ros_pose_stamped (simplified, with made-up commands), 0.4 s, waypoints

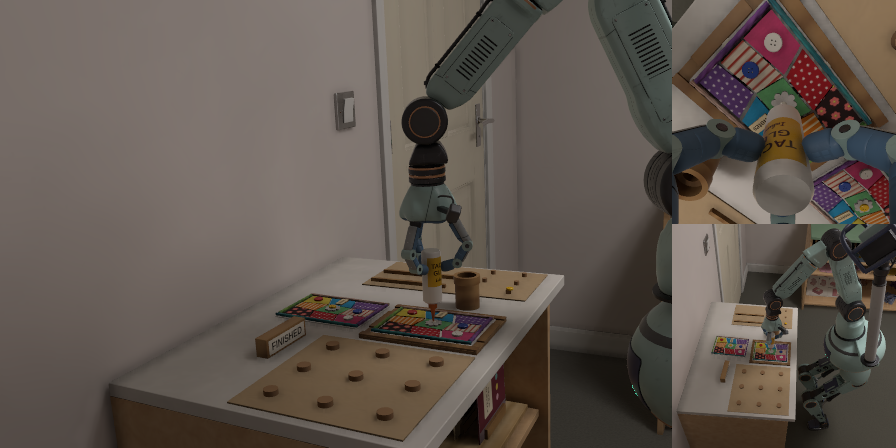R 355 79 904, 0 0 -100, 98 18 0, 27, tips 0 -23 132, 19 11 132, -18 10 132. Base. Camera 51 1199 1253, 38 -90 -22, -93 -37 -7
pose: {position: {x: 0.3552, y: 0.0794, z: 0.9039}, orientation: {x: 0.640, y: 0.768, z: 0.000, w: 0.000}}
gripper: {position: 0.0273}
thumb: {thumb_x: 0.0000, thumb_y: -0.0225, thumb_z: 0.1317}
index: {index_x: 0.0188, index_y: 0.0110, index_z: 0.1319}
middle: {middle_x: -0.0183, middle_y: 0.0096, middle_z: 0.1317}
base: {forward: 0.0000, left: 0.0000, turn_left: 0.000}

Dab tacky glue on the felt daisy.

pose: {position: {x: 0.3553, y: 0.0794, z: 0.9122}, orientation: {x: 0.640, y: 0.768, z: 0.002, w: 0.000}}
gripper: {position: 0.0123}
thumb: {thumb_x: 0.0000, thumb_y: -0.0205, thumb_z: 0.1307}
index: {index_x: 0.0148, index_y: 0.0090, index_z: 0.1299}
middle: {middle_x: -0.0143, middle_y: 0.0086, middle_z: 0.1298}
base: {forward: 0.0000, left: 0.0002, turn_left: 0.000}
